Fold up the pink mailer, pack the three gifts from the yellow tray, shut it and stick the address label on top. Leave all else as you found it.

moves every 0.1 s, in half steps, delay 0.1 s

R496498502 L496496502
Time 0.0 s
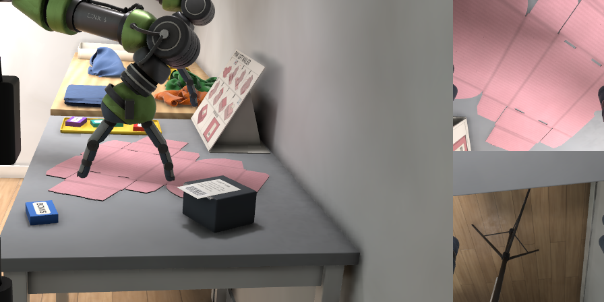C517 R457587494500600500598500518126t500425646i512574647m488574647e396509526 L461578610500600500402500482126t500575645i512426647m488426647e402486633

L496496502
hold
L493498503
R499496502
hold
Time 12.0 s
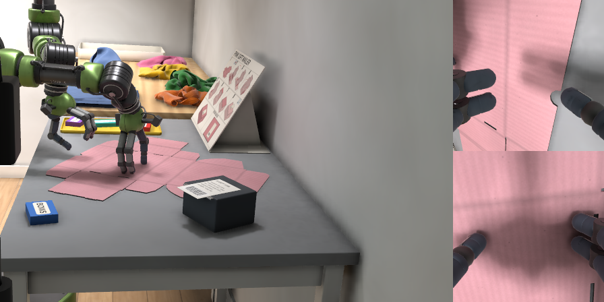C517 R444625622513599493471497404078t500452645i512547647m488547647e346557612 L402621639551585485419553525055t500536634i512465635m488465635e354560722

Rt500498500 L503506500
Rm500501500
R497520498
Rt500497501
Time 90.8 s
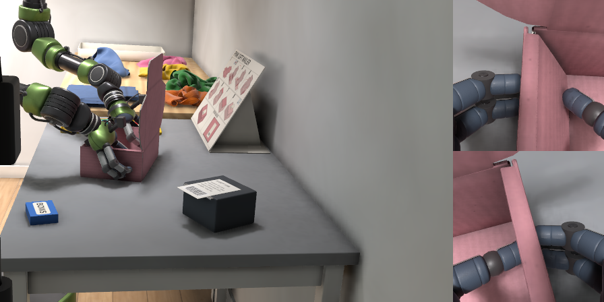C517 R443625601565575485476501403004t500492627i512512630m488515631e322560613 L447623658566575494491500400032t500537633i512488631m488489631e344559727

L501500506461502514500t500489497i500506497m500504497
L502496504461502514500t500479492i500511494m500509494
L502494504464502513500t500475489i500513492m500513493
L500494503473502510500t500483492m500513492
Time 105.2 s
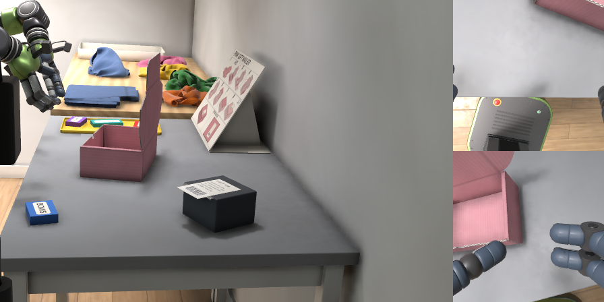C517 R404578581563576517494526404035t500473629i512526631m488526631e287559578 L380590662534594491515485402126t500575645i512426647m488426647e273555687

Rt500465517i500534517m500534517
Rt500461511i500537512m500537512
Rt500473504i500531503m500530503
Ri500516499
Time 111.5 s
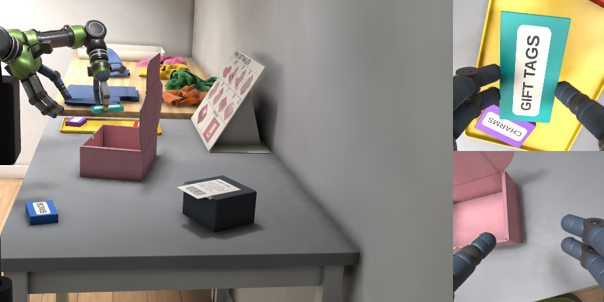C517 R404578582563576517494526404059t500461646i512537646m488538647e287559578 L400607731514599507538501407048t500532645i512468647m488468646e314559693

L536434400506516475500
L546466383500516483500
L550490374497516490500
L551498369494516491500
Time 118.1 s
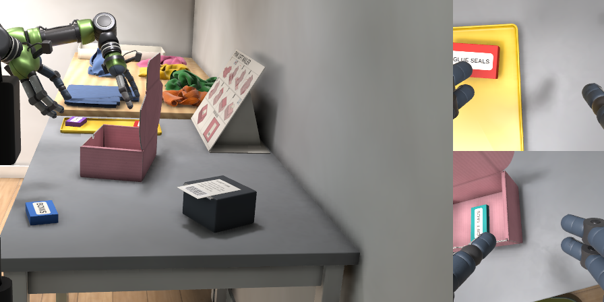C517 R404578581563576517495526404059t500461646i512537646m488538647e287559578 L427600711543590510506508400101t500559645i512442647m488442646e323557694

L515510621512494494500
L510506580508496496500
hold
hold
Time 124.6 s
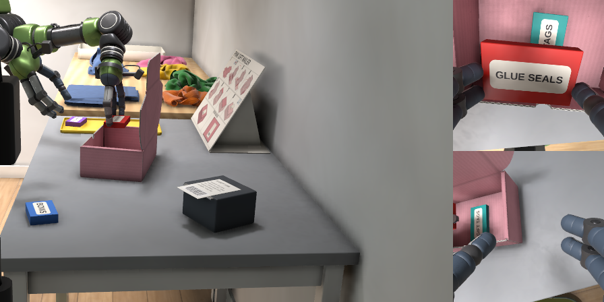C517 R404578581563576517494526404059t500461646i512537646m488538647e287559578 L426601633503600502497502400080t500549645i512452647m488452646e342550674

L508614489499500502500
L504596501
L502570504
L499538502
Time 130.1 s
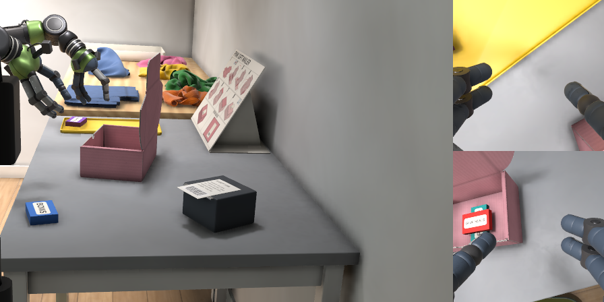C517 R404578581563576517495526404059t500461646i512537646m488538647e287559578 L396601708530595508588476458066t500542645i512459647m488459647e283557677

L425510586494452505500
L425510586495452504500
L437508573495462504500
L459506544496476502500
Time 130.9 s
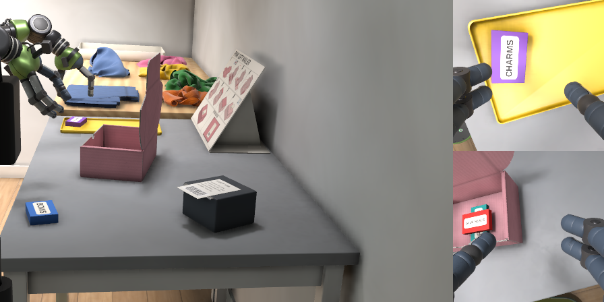C517 R404578581563576517494526404059t500461646i512537646m488538647e287559578 L380603726523597512597478492066t500542645i512459647m488459647e281556669

L494526501495500511500
L492554501488500524500
L492576501481500533500
L492580501480500535500
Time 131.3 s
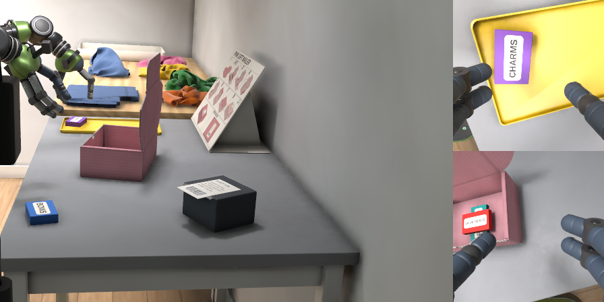C517 R404578581563576517494526404059t500461646i512537646m488538647e287559578 L379608726516598509599485493066t500542645i512459647m488459647e285557672

L493570503487500525500
L494558501
L496540499
L497526498499500502500
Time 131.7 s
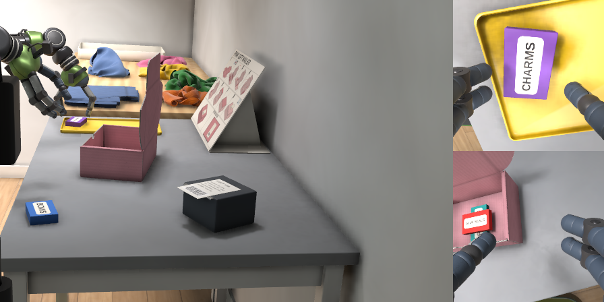C517 R405578582563576517494526404059t500461646i512537646m488538647e287559578 L378620726502600501600498493066t500542645i512459647m488459647e290558676

L498512499
hold
hold
hold
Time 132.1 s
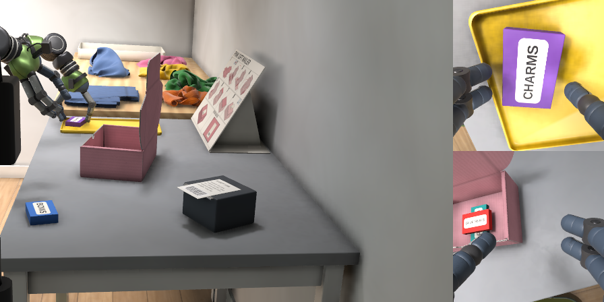C517 R404578581563576517494526404059t500461646i512537646m488538647e287559578 L378623726501600501600499493066t500542645i512459647m488459647e290558676

hold
L502500501t500497500i500502500m500503500
L504500501t500496500i500503500
L508500499t500497500m500503500
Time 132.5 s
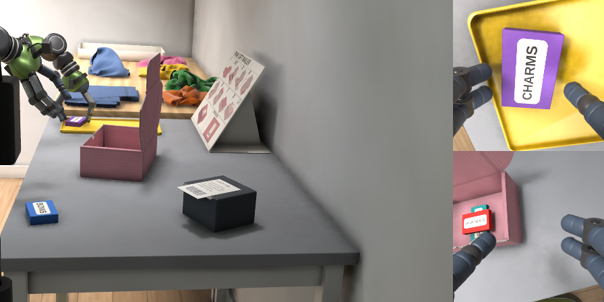C517 R404578581563576517494526404059t500461646i512537646m488538647e287559578 L378623726501600501600499493063t500540645i512460647m488460647e291558677

L508500499t500498500
L508502499t500494499i500505499m500505499
L504504501t500499500i500501500m500501500
L503506500t500495500i500504500m500504500
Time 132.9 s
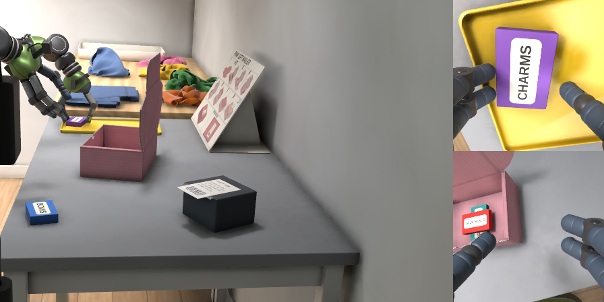C517 R404578581563576517494526404059t500461646i512537646m488538647e287559578 L380623726501600501600499493055t500536645i512464646m488464646e291559677

L500508500t500501500i500501500m500500501
Lt500501500
Li500499500m500499500
Li500499500
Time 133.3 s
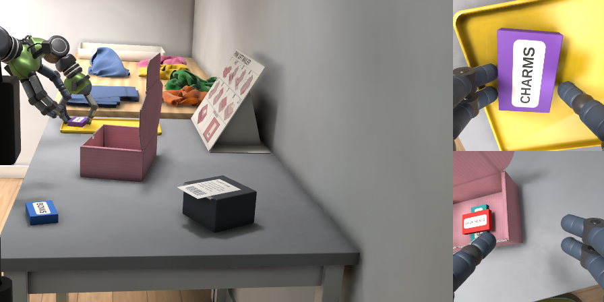C517 R404578581563576517494526404059t500461646i512537646m488538647e287559578 L380624726501600501600499493056t500537645i512464646m488464647e292559678

Lt500496500i500504500m500505499
Lt500495500i500505500
Lm500505500
Lt500495500i500505500m500505500
Lt500501500i500501500m500501500
Lt500497500i500502500m500502500
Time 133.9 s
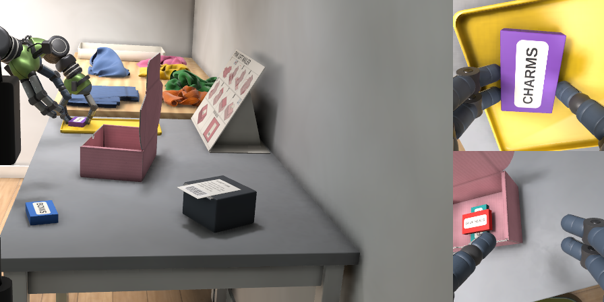C517 R404578581563576517494526404059t500461646i512537646m488538647e287559578 L380624726501600501600499493046t500532645i512468647m488469647e292559678

Lt500493499i500505499m500504499
Lt500490498i500506499m500506499
Li500507499
Lt500491498i500508499m500508499
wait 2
L497466500503502495500
L497430498507506490500
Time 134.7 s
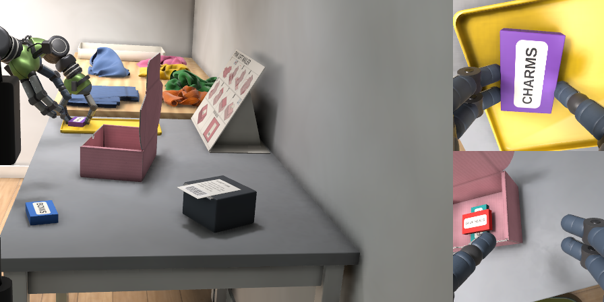C517 R404578581563576517494526404059t500461646i512537646m488538647e287559578 L380624726502600501600498493045t500531645i512469647m488469647e291559677

L495392497511514481500
L497376490516522474500
L509382477518530471500
L526400460517536473500
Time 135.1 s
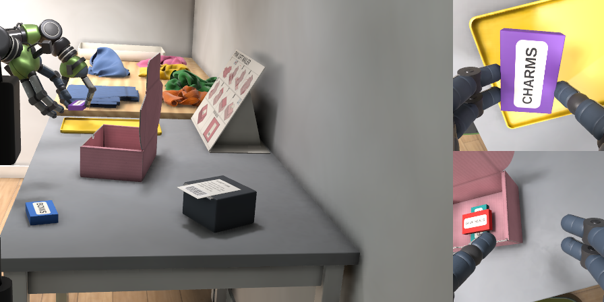C517 R404578581563576517494526404059t500461646i512537646m488538647e287559578 L380605725515599508598487482045t500531645i512469647m488469647e285557673

L550434435513542478500
L569462416510546485500
L582484404507548490500
L590494397506548492500
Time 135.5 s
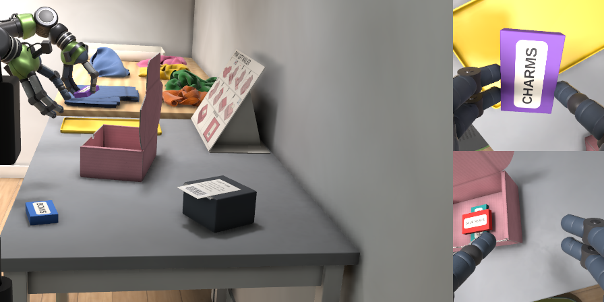C517 R404578581563576517494526404059t500461646i512537646m488538647e287559578 L391596713527596510588480457045t500531645i512469647m488469647e284557676

L590500392505548493500
L592500391505548493500
L590500392505548493500
L589500391505550493500
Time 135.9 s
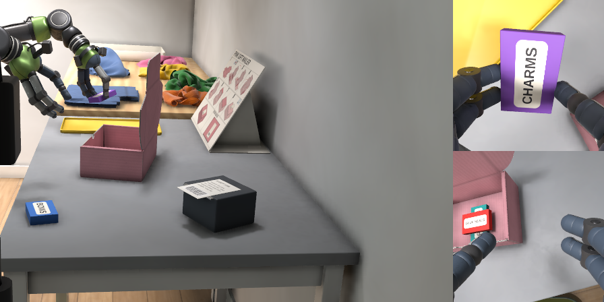C517 R404578581563576517494526404059t500461646i512537646m488538647e287559578 L406596695532594505573479434045t500531645i512469647m488469647e292559683

L584500391505550496500
L577500388504550501500
L559500385505548506500
L541500382508546513500
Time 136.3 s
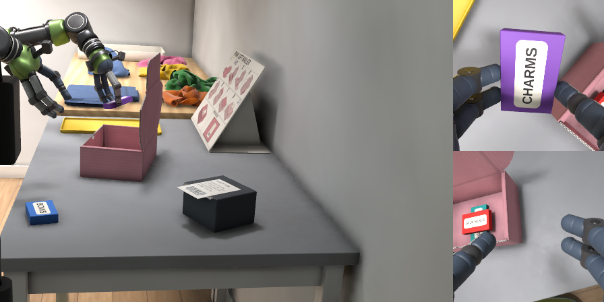C517 R404578581563576517494526404059t500461646i512537646m488538647e287559578 L420597677533594499551481416045t500531645i512469647m488469647e307560686

L524498382509544519500
L514498383508544523500
L509498384508544523500
L509498384508544523500
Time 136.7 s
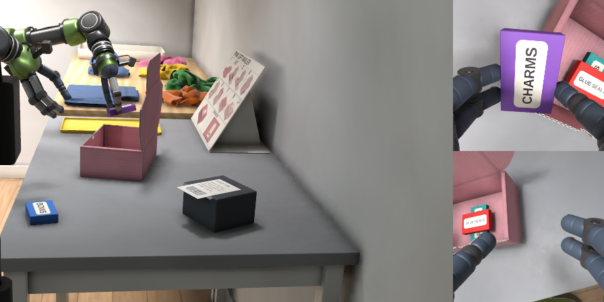C517 R404578581563576517494526404059t500461646i512537646m488538647e287559578 L423597657521598498530491405045t500531645i512469647m488469647e321558684

L509498384508542523500
L509502384508542523500
L509520394508538523500
L510546406508534520500
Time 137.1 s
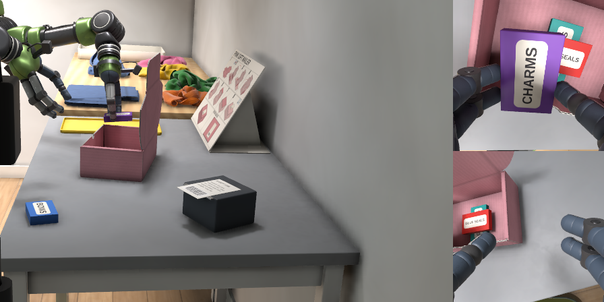C517 R404578581563576517494526404059t500461646i512537646m488538647e287559578 L425598638508600500507499400045t500531645i512469647m488469647e336553677

L509580438505522513500
L510602468
L506596492499504502500
L502572501
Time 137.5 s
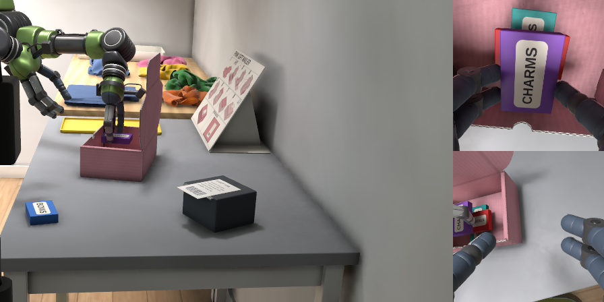C517 R404578581563576517494526404059t500461646i512537646m488538647e287559578 L427613630501600502497502400045t500531645i512469647m488469647e344549673

L499540504
hold
hold
L497502500
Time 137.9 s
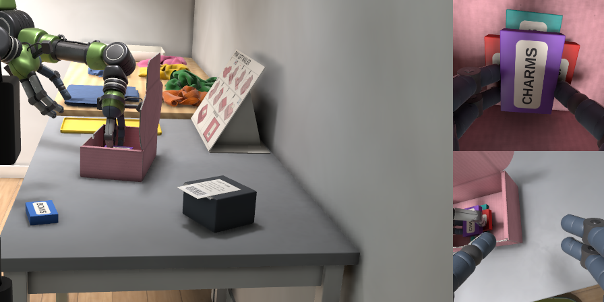C517 R404578581563576517494526404059t500461646i512537646m488538647e287559578 L427618630502600501496501400045t500531645i512469647m488469647e345549673

hold
hold
L499498502
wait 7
Lt500495499i500506499m500505499
Lt500498500i500502500m500502500
Lt500501500i500499500m500499500
Lt500502500i500497500m500498500
Lt500503500i500496500m500496500
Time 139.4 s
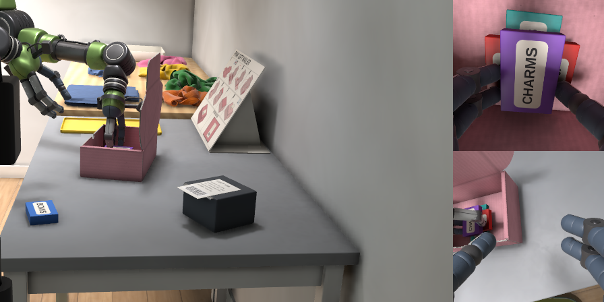C517 R404578581563576517494526404059t500461646i512537646m488538647e287559578 L427617630502600501496501400049t500533645i512467647m488468647e345549673

Lt500504500i500496500m500495500
Lt500506500i500495500m500494500
hold
hold
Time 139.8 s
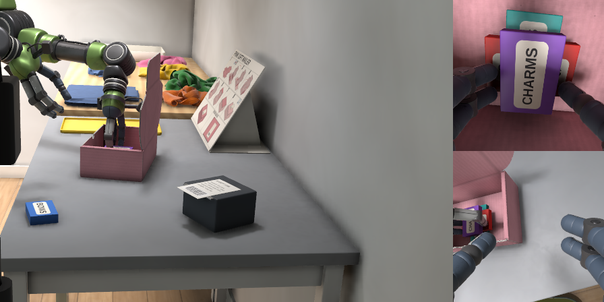C517 R404578581563576517494526404059t500461646i512537646m488538647e287559578 L427618630502600501496501400059t500538645i512462647m488462647e345549673

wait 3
L497492500i500500499m500501500
L497468500
L494438501
L493404500
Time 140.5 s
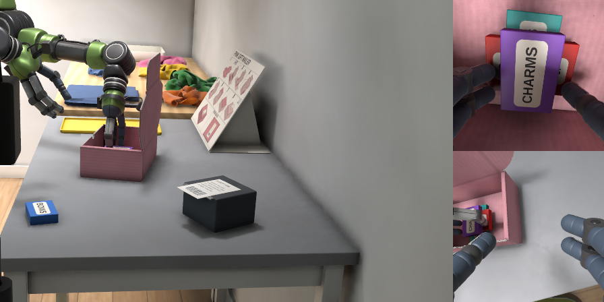C517 R404578581563576517494526404059t500461646i512537646m488538647e287559578 L427615630502600501496501400061t500539645i512462646m488462647e344549673

L489382505500500497500
L487374522497498490500
R507498500498496499500 L484384547491498481500i500500501
R537494499493484495500 L484408575486496471500
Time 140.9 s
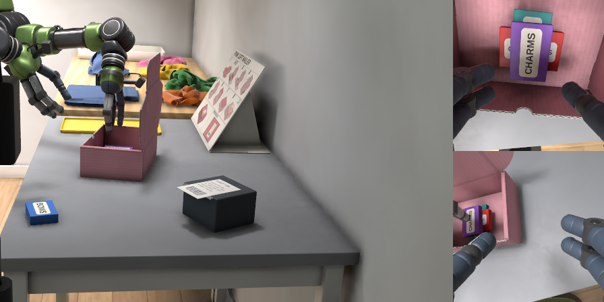C517 R404578581563576517495526404059t500461646i512537646m488538647e287559578 L426596631505600500497500400061t500539645i512462646m488462647e340552675

R570488498490470490500 L485430594482496463500
R596486496486460488500 L488446604483494458500
R607486494485456487500 L488454607482494456500
R608486493485454487500 L488456607482494456500
